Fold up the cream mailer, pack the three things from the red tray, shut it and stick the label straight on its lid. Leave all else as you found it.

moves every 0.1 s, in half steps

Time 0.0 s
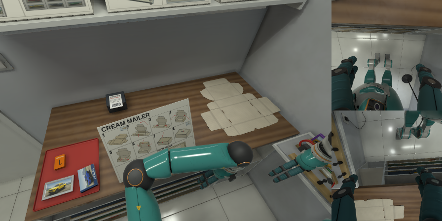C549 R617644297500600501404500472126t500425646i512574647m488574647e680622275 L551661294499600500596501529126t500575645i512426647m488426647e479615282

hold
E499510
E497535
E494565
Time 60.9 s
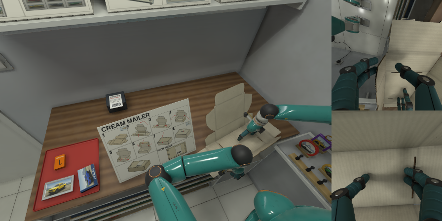C549 R616687361500600508587496549076t500453645i512546646m488546647e681607326 L575680313520597517450495586037t500527646i512473647m488473647e492637287

L482494552500500500500
L485492553499500502500
Rt500496501 L493494553m500502500
Rm500498501 L504494555499500502500
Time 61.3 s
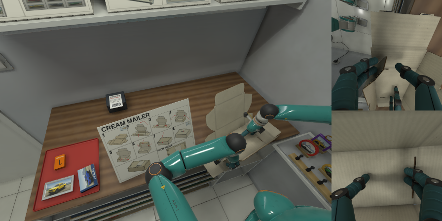C549 R616687361500600508587496549076t500453645i512546646m488546647e681607326 L573678324519597516450495587038t500527646i512473647m488471647e493634289

L515494552497500505500
L525494547498500507500m500504499
Rt500495501 L535496540
L542498535499500502500m500504499
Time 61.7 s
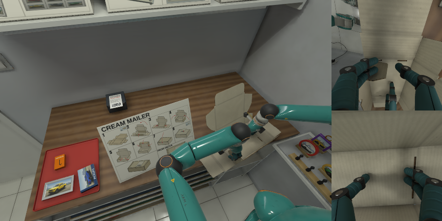C549 R616687361499600508587497549076t500453646i512546646m488546646e681607326 L579677333515598514451495587037t500527646i512473647m488474646e502631294

L547502523497500503500
L551506514499500504500
L552512503
L547512496
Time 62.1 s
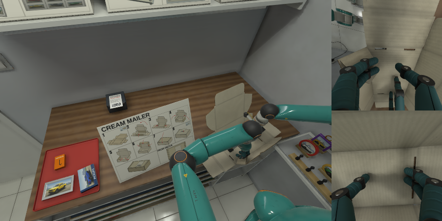C549 R616687361499600508587497549076t500453646i512546646m488546646e681607326 L589678335513598514451494587036t500527646i512473647m488476646e513629297

L528510497498498500500m500499501
Rm500499501
L501502504500500500500m500498501
Lm500498500
Rt500495500 Lm500498500
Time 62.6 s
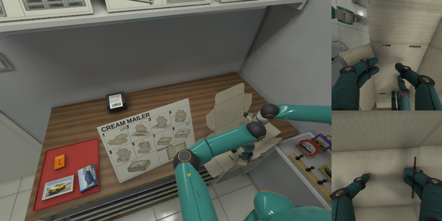C549 R616687361499600508587497549076t500453646i512546646m488546646e681607326 L592679334513598513450495587036t500527646i512473647m488475647e517630298

Rm500499502 L492500502m500498500
L457496501500500498500m500498500
L419492498501500496500
Rt500496500 L401494499507504496500
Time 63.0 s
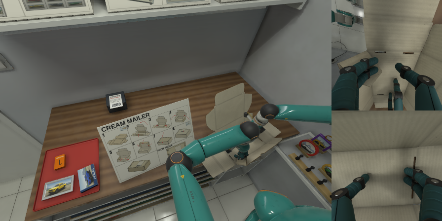C549 R617687361500600508587497549076t500452645i512546646m488546646e681607326 L583677333514598514450495587037t500527646i512473647m488473647e508630296

L400498497510510498500
Rm500500501 L401502499510514499500m500501500
L402506505511516501500
L406510520509516512500
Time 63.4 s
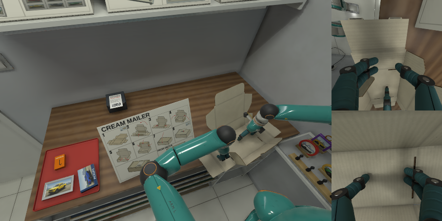C549 R616687361500600508587496549076t500453645i512546646m488546646e681607326 L561677333516596521459487590037t500527646i512473647m488473647e487631287

Rt500496501 L414512537507516521500
L437516560504512517500
L461518574501506512500
Rt500495501 L494518557
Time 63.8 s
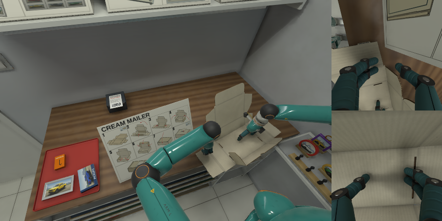C549 R616687361499600508587497549076t500453645i512546646m488547646e681607326 L547680344507597523469480593037t500527646i512473647m488474647e484627286

L521514532
L532514521
Rm500500502 L533512514
L531506494
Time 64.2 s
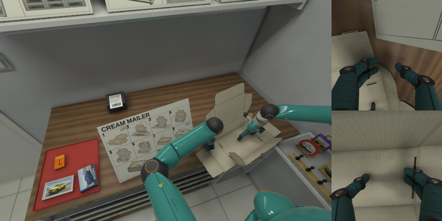C549 R616687361499600508587497549076t500453645i512546646m488546646e681607326 L552682348506597523469480593037t500527646i512473647m488474647e490628289

L530498472501500498500
L532492463
L532488465501500498500
L541488473501502496500
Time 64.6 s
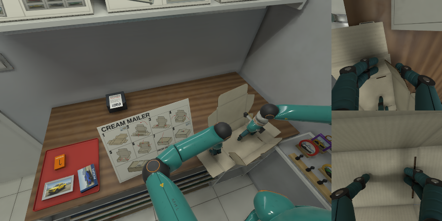C549 R616687361500600508587497549076t500453646i512546646m488546647e681607326 L559681341508597525469479593037t500528646i512473647m488474647e491629290

L544490480
L549492491501500498500
L552494503501500498500
Rm500500501 L549496514
